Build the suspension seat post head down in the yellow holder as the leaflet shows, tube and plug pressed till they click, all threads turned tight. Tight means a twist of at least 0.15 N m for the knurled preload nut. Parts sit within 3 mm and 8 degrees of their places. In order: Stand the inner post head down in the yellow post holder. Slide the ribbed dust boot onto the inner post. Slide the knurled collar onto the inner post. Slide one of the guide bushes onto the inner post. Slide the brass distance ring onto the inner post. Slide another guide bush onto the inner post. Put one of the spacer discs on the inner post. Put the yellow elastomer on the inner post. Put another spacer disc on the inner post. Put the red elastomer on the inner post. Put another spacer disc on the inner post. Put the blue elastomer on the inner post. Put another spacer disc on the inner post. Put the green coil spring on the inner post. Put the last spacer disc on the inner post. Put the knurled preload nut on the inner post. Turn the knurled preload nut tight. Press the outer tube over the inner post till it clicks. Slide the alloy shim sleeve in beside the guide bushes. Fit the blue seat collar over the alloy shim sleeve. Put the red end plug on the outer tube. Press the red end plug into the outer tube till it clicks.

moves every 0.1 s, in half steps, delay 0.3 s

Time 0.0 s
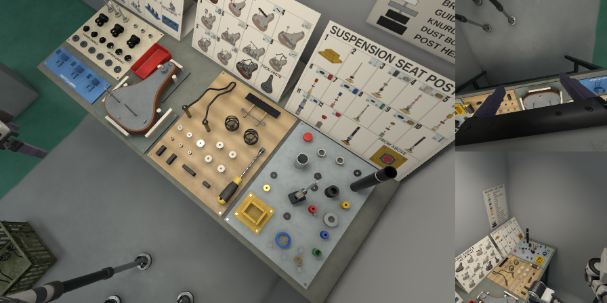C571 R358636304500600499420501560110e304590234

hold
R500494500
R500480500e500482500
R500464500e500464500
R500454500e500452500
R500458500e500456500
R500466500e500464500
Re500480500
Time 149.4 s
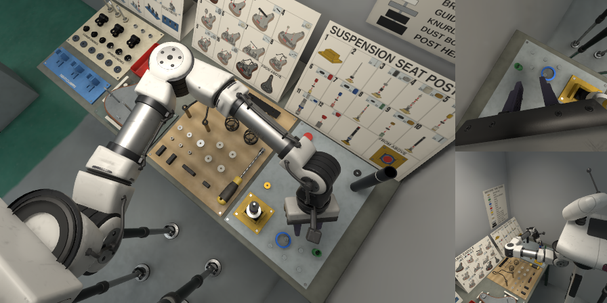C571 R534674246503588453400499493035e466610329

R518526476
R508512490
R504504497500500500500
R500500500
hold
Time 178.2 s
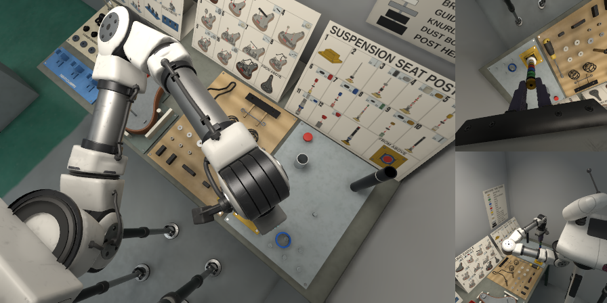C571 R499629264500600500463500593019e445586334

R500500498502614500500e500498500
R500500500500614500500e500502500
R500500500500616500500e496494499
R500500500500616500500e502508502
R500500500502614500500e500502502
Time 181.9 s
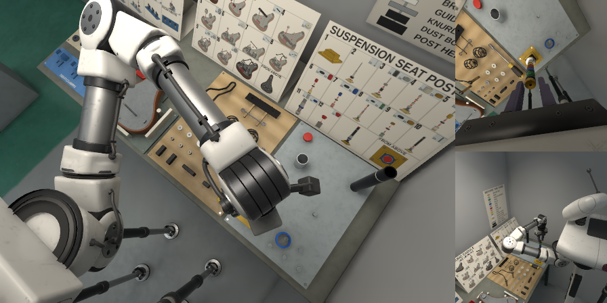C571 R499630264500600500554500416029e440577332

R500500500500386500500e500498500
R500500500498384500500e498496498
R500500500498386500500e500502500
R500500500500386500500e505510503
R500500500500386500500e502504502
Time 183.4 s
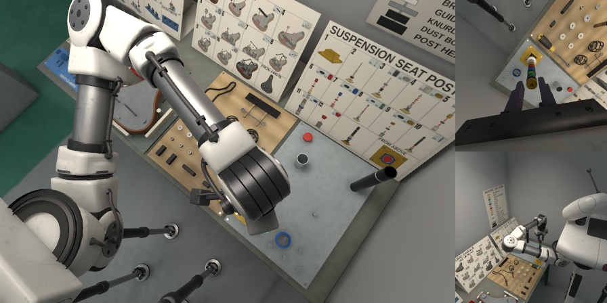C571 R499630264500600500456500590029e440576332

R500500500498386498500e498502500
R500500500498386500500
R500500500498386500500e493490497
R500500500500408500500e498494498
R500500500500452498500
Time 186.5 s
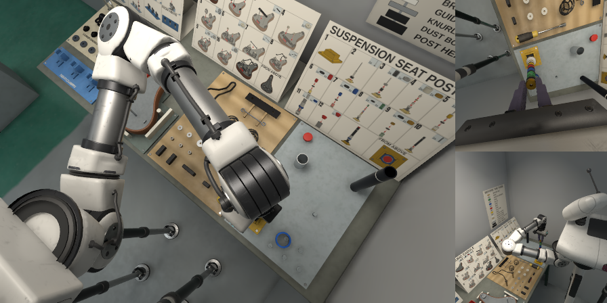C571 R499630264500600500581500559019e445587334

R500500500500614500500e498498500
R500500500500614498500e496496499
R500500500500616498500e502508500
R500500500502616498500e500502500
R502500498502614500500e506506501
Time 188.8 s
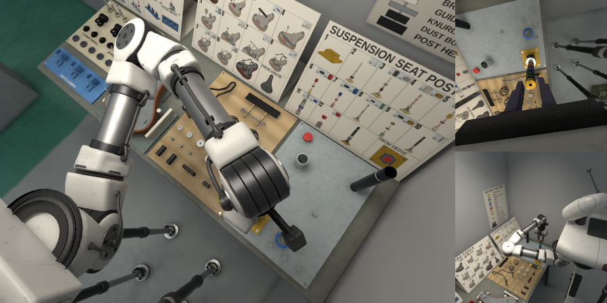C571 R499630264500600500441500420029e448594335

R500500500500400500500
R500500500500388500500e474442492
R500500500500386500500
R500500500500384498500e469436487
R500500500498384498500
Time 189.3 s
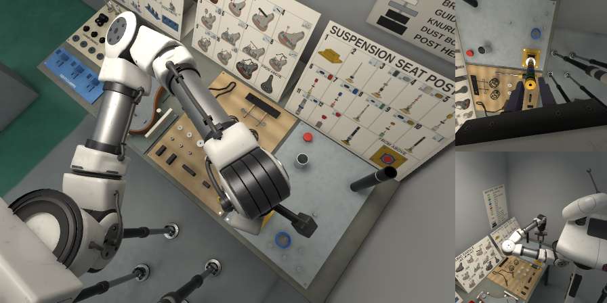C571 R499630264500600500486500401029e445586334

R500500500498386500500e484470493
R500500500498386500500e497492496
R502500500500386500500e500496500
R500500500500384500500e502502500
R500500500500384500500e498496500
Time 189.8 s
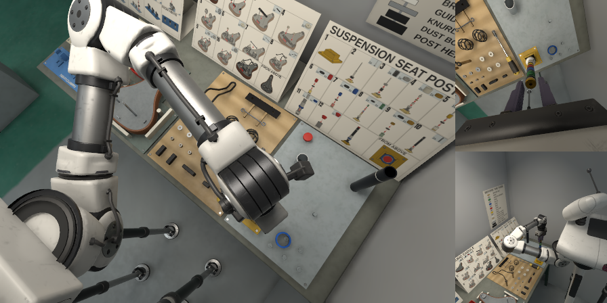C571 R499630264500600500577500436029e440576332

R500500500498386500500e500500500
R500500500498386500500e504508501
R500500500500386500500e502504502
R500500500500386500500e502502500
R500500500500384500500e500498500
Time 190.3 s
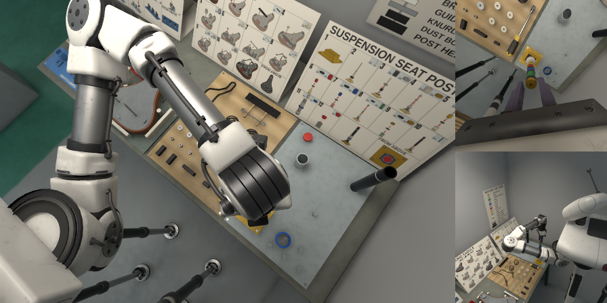C571 R499630264500600500595500531029e440576332

R500500500498384500500e500498498
R500500500498386500500e502502500
R500500500500386500500e498496500
R500500500500386500500e502500500
R500500500500384500500e500500500
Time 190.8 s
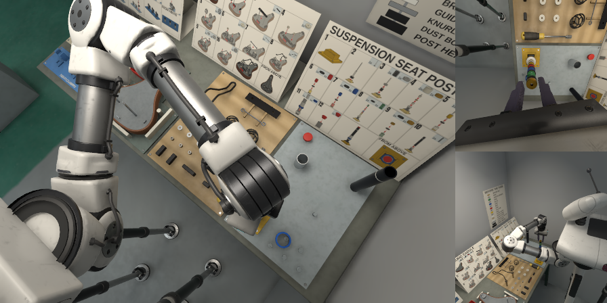C571 R499630264500600500524500597029e440576332

R500500500498384500500e498498500
R500500500498386500500e500502500
R500500500500386500500e498496500
R500500500500386500500e500500500
R500500500500384498500
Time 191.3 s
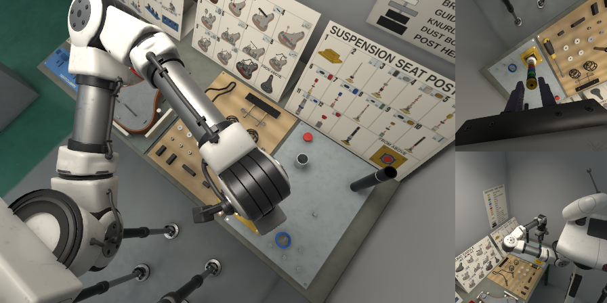C571 R499630264500600500431500572029e440575332

R500500498498384498500e493488495
R500500500500410500500e498496500
R500500500498454500500
R500500500500486500500
hold
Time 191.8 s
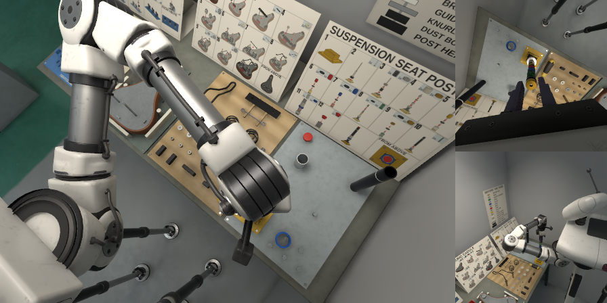C571 R499630264500600500402500480029e439573331

R500500500500500500471
hold
hold
hold
hold
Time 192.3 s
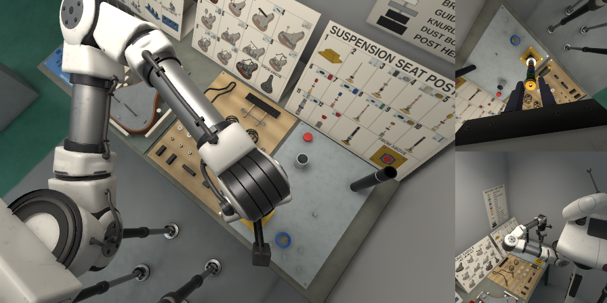C571 R499630264500600500405500469029e439573331

hold
R500500500500524500500
R500500500500568500500
R500500500502602500500
R500500500502614500500
R500500500502614500500
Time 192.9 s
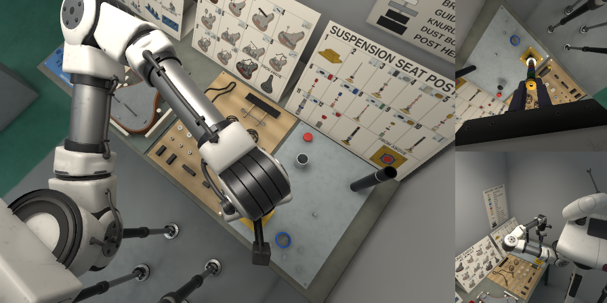C571 R499630264500600500402500480020e440577332

R500500500500614500500e513528504
R500500500500614500500e504510501
R500500500502614500500e498492498
R500500498502614500500e502496498
R500500500502614500500e498498500
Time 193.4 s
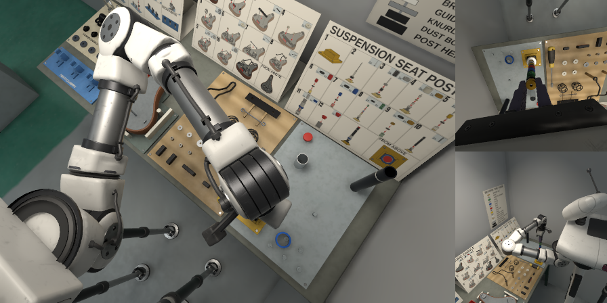C571 R499630264500600500430500571019e445587334

R500500500500616500500e500506502
R500500500500616500500e500506502
R500500500502614500500e498496500
R500500500502614500500e502502500
R500500500502616500500e500500500
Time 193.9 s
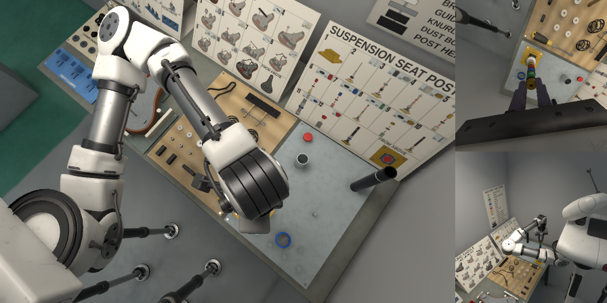C571 R499630264500600500523500597019e445588334

R500500500500616500500e500506502
R500500500500614500500e496496501
R500500500502614500500e498496500
R500500500502614500500e500498500
R500500500500616500500e502504500
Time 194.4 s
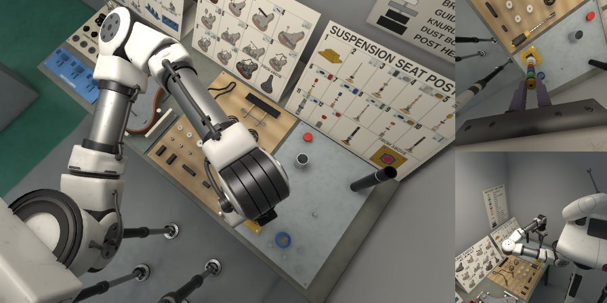C571 R499630264500600500595500533019e445588334

R502500500500616500500e502506502
R500500500500614498500e498498498
R500500500500614498500e498502500
R500500500500614498500e496496499
R500500500500616500500e504506499
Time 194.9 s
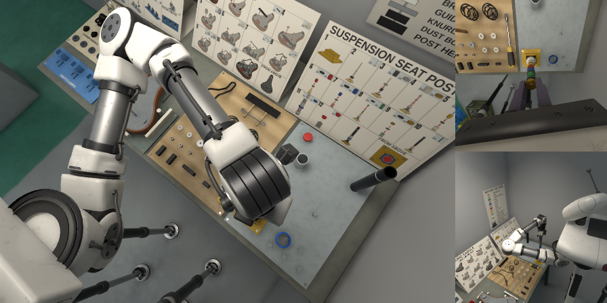C571 R499630264499600500578501437019e445588334

R500500500500616500500e500500500
R500500500500616500500e507516503
R500500500500614500500
R500500498500590500500e521542502
R500500500500548500500
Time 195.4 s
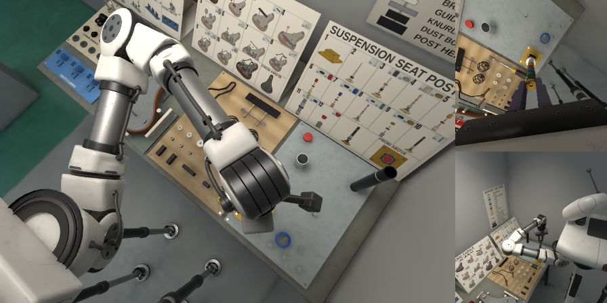C571 R499630264499600500488500401019e446589334

R500500500
hold
hold
R500500500500500500510
hold
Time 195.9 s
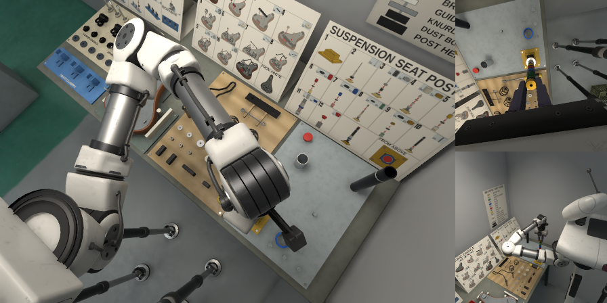C571 R499630264500600500441500419019e448594335

hold
hold
hold
hold
R500500500500476500500
R500500500500432500500e484466499
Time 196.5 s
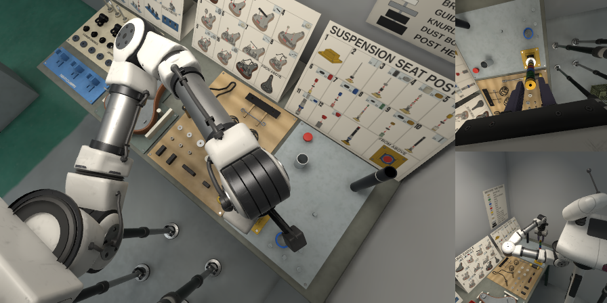C571 R499630264500600500441500419029e448594335

R500500500500398500500
R500500500500386498500e472442493
R500500500500386498500e470440491
R500498500498386500500e471438487
R500498500498386500500
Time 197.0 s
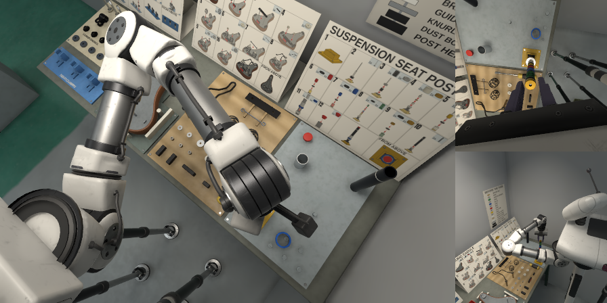C571 R499630264500600500487500401029e445586334

R500500500498386500500e486472492
R500500500500386500500e496492499
R500500500500386500500e500502502
R500500500500384500500e505508503
R500500500498384500500e502506502
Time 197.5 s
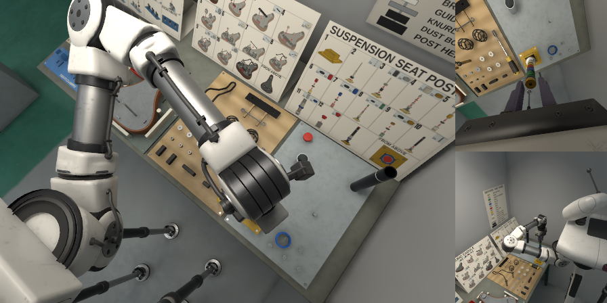C571 R499630264500600500577500436029e440576332

R500500500498386500500e500502500
R500500500500386500500e500502500
R500500500500386500500e500496498
R500500500500386500500e502500500
R500500500500384500500e500498500
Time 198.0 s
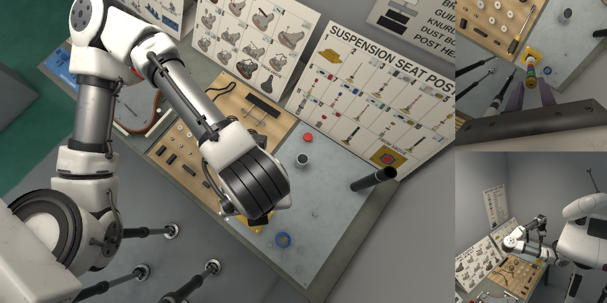C571 R499630264500600500595500531029e440576332

R500500500498384500500e500498498
R500500500498386500500e500500500
R500500500500386500500e498496500
R500502500500386500500e502500500
R500500500500384500500e500500500
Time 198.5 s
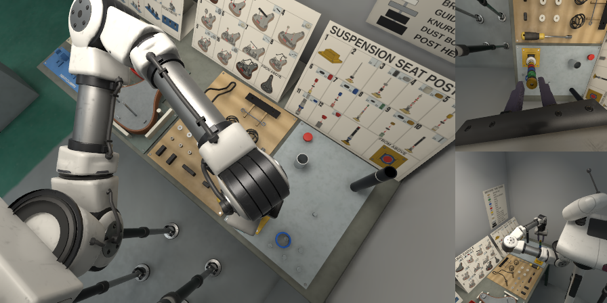C571 R499630264500600500524500597029e440576332

R500500500498384500500e498498500
R500500500498386500500e500502500
R500500500500386500500e498496500
R500500500500386500500e500500500
R500500500500384498500
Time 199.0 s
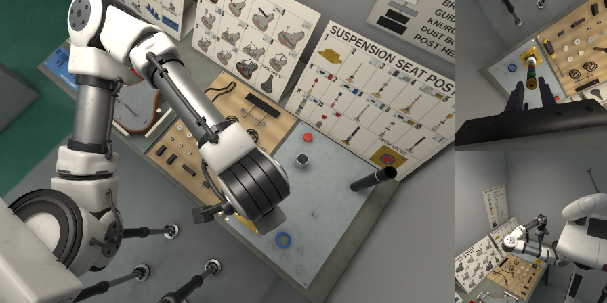C571 R499630264500600500430500572029e440575332

R500500500498384498500e488478492
R500498500500410500500e498494498
R500500500498454500500
R502500500500486500500
R500500500
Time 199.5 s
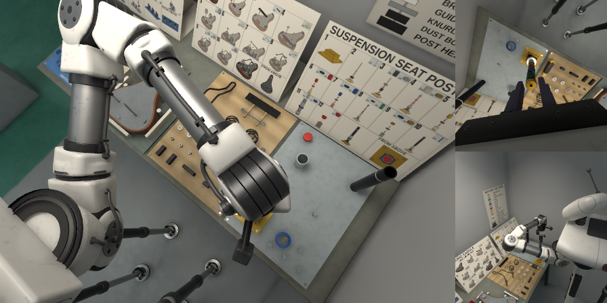C571 R499630264500600500402500480029e439572331

R500500498500500500471
hold
hold
hold
hold
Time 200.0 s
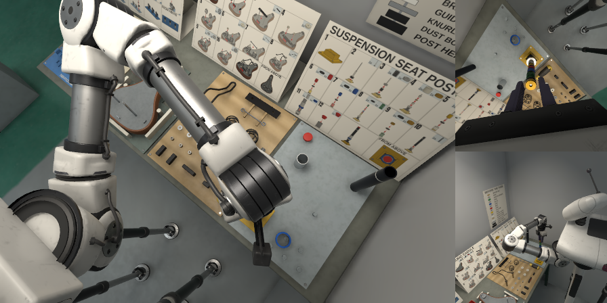C571 R499630264500600500405500468029e439573331

hold
R500500500500524500500
R500500500500568500500
R500500500502602500500
R500500500502614500500
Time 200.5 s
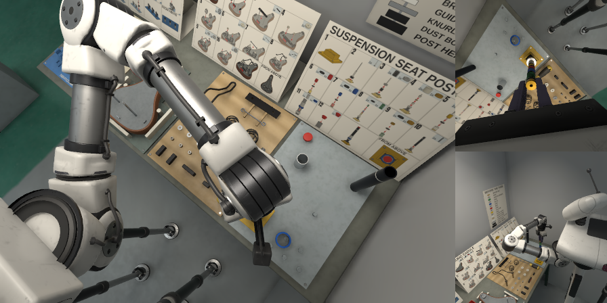C571 R499630264500600500405500469020e439574331

R500500500500614500500
R500500500500614500500e513532506
R500500500500614500500e504510501
R500500500502614500500e496492501
R500500500502614500500e502506502
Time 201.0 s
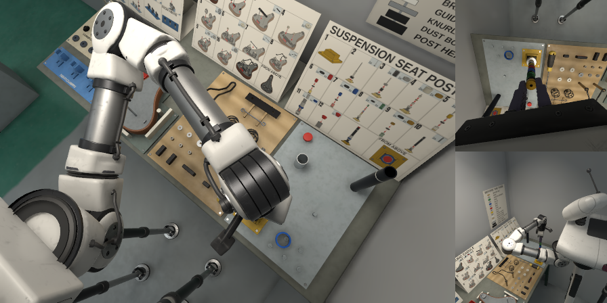C571 R499630264500600500417500555019e445587334

R500500500502614500500e500500500
R500500500500616500500e498500500
R500500500500616500500e498498500
R500500500500614500500e500504502
R500500500502614500500e504504499
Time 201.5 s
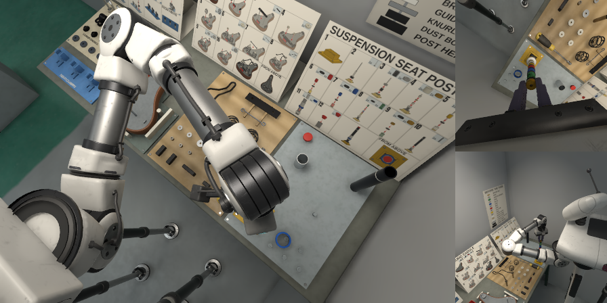C571 R499630264500600500502500600019e445587334

R500500500502616500500e498496500
R500500500502616500500e500500500
R500500500500614500500e498494498
R500500500500614500500e502508502
R500500500500614498500e498502500
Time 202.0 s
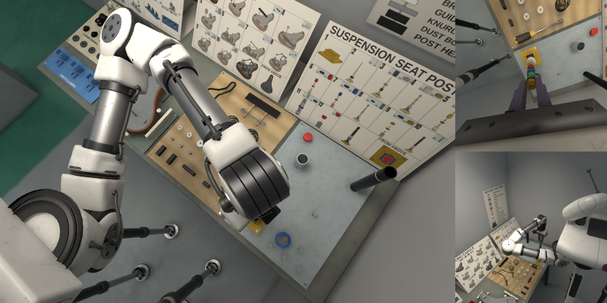C571 R499630264500600500586500551019e445588334

R500500500500616498500e498498498
R500500500502616500500e498496500
R502500500502614500500e498494500
R502500500500614500500e502504502
R500500500500614500500e500500500
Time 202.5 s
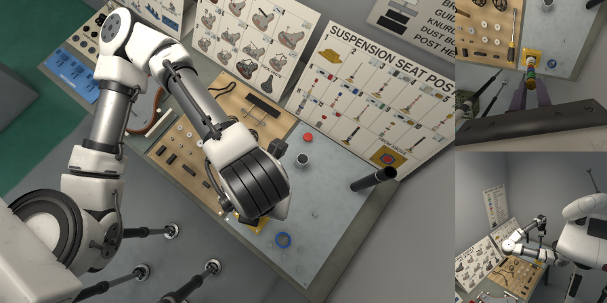C571 R499630264500600500589500455019e445588334

R500500498500616498500e498506502
R500500500500616498500e496498499
R500500500500616500500e506514501
R500500500500614500500
R500500500500590500500e519540503
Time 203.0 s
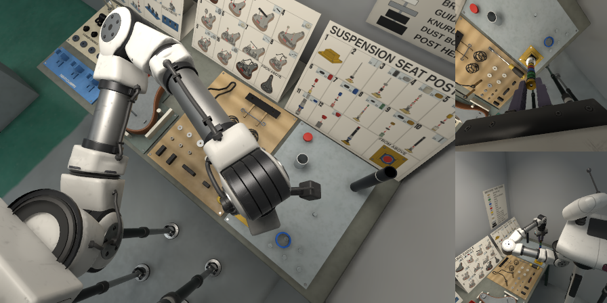C571 R499630264500600500509500400019e445588334

R500500500500548500500
hold
hold
hold
R500500500500500500510
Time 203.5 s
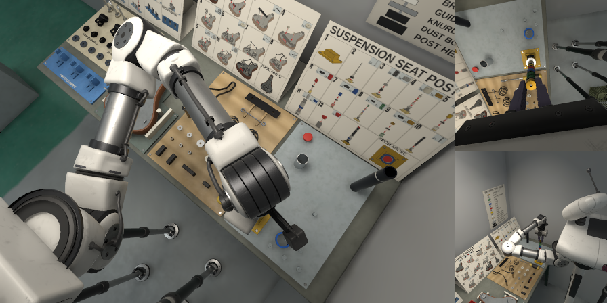C571 R499630264500600500441500419019e448594335

hold
hold
hold
hold
hold
R500500500500476500500
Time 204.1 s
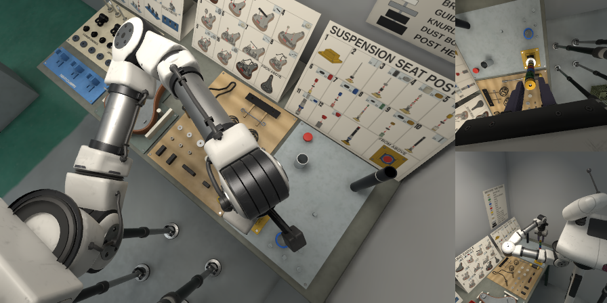C571 R499630264500600500441500419029e448594335

R500500500500432500500e484466499
R500500500500398500500
R500500500500386500500e473442495
R500500500498386500500e470440491
R500498500498386500500
R500498500500386500500
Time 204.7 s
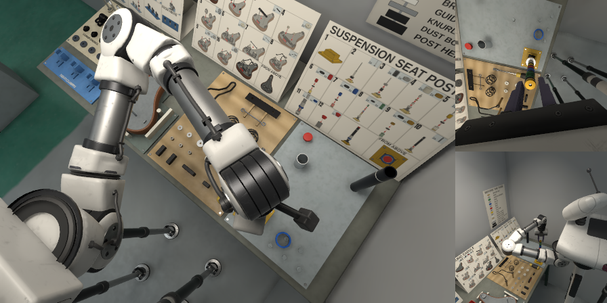C571 R499630264500600500497500400029e444585334

R500500500500386500500e488472492
R500500500500386500500e498500500
R500500500498386498500e498502500
R502500500500386498500e500504502
R500500500500384500500e500498500
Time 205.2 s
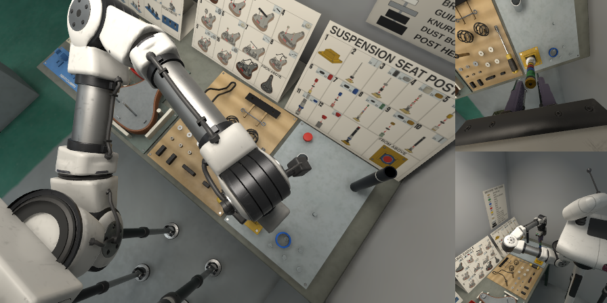C571 R499630264500600500583500444029e440576332

R500500500498384500500e500498498
R500500502498386500500e500504502
R500500500498386500500e500500500
R500500500500386500500e502500500
R500500500500384500500e500496498
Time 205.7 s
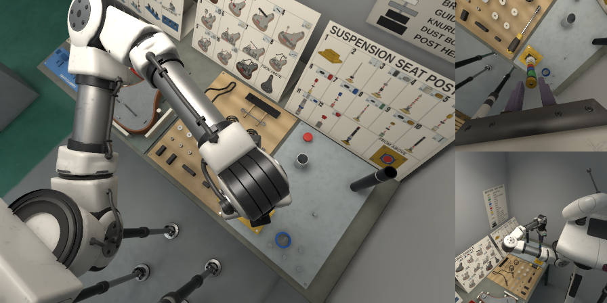C571 R499630264500600500591500541029e440576332

R500500500500386500500e500496498
R500500500498386500500e502502500
R500500500498386500500e498496500
R500500500498384500500e500500500
R500500500500384500500e500500500
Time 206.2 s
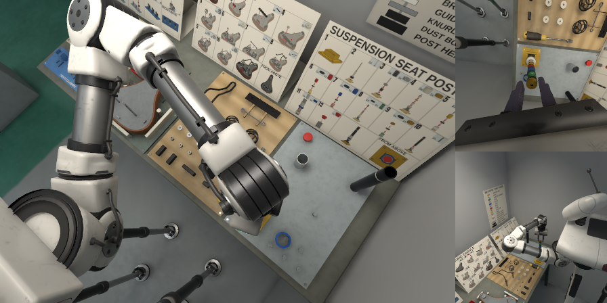C571 R499630264500600500514500599029e440576332

R500500500500386500500e502504502
R500500500500386500500e505508503
R500500500498386500500e502506502
R500500500498386498500e498500498
R500500500500384500500
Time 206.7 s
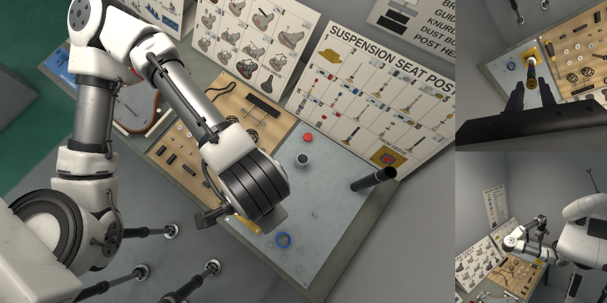C571 R499630264500600500424500565029e440576332

R500500498500384500500e493480495
R500500500500408500500e496492499
R500500500498452498500
hold
R500500500500500500500
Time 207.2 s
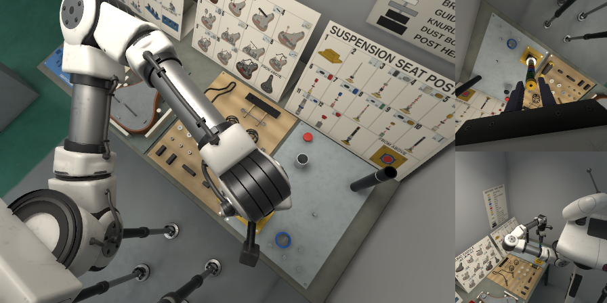C571 R499630264500600500403500474029e439573331

R500500500500502500471
hold
R500500500500500500500
hold
hold
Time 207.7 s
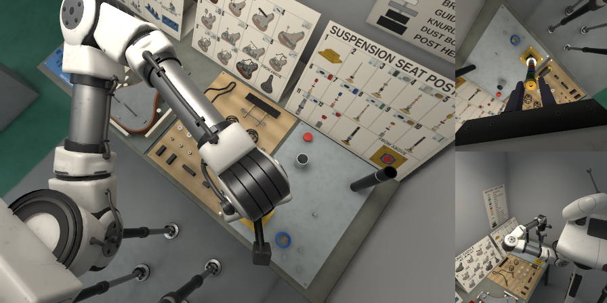C571 R499630264500600500405500469021e439573331

hold
R500500500500524500500
R500500500500568500500
R500500500500600500500
R500500500502612500500
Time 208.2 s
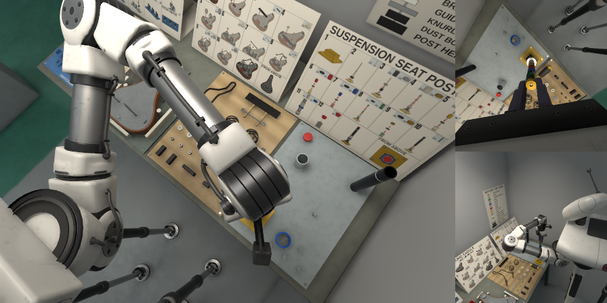C571 R499630264500600500404500474020e439574331

R500500500502614500500
R500500500502616500500e515528503
R500500500500614500500e508516501
R500500500500614500500e500498498
R500500498502614500500e502504502
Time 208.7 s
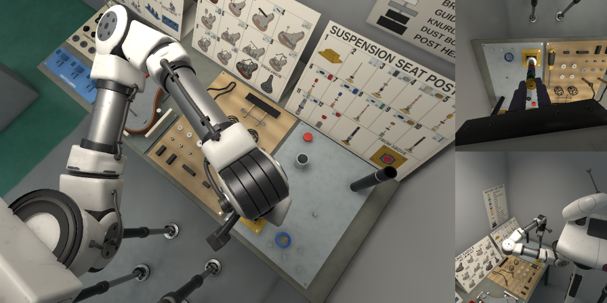C571 R499630264500600500423500563019e445587334

R500500500502616500500e500494498
R500500500502616500500e498496500
R500500500500614500500e498496498
R500500500502614500500e502502500
R500500500502614500500e504504499
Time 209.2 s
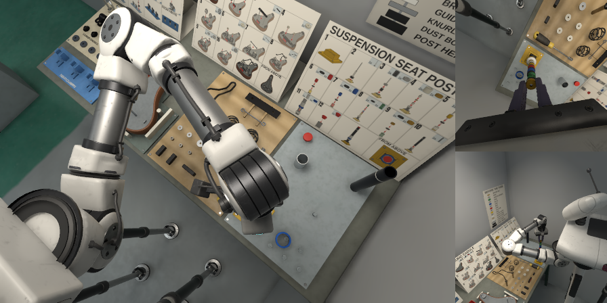C571 R499630264500600500512500599019e445587334

R500500500502616500500e498496500
R500500500502616500500e502502500
R500500500502616500500e500498500
R500500500500614500500e502504500
R500500500500614500500e496496501
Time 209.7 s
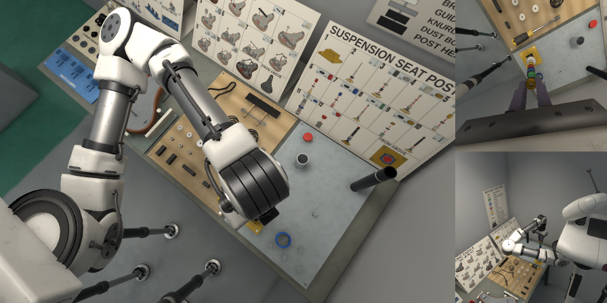C571 R499630264500600500591500542019e445588334

R500500500500614500500e496496501
R500500500500614500500e498498500
R500500500500616498500e500506500
R500500500500616498500e502508500
R502500500500614498500e498496498
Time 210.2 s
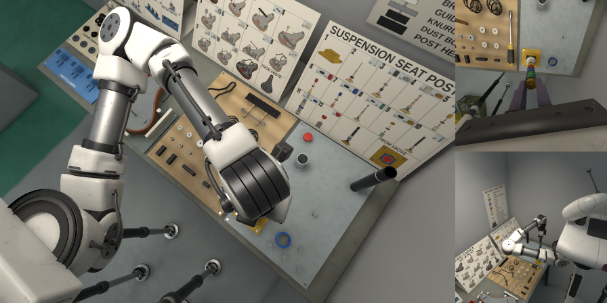C571 R499630264499600500584500446019e445587334

R502500500500614500500e504504499
R500500500500616500500e500500500
R500500500500616500500e504510501
R500500500500614500500e511528504
R500500500502590498500
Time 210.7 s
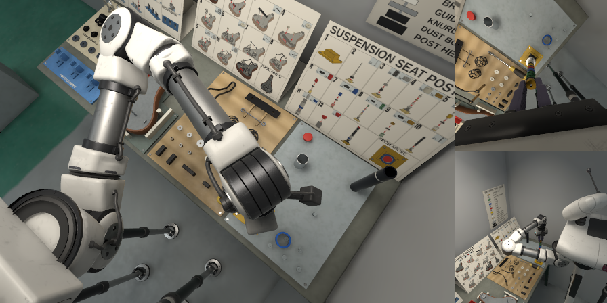C571 R499630264499600500499500400019e446588334

R500500500500548498500
R500500500500514500500
hold
hold
hold
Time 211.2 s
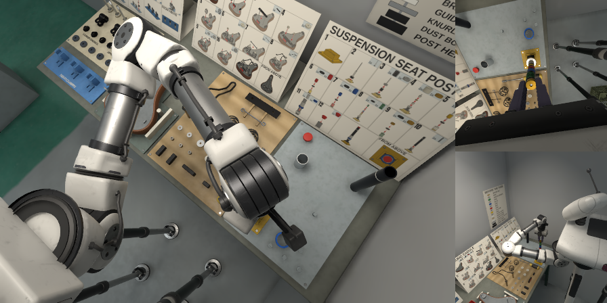C571 R499630264500600500441500419019e448594335

R498500500500500500510
hold
hold
hold
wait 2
R500500500500476500500
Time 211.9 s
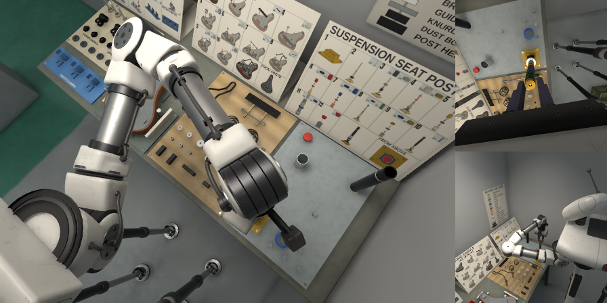C571 R499630264500600500441500419029e448594335

R500500500500436500500e487466496
R500500500500404500500e477448496
R500500500498394500500e472442493
R502500500498392500500
R500500500498390500500e475444486
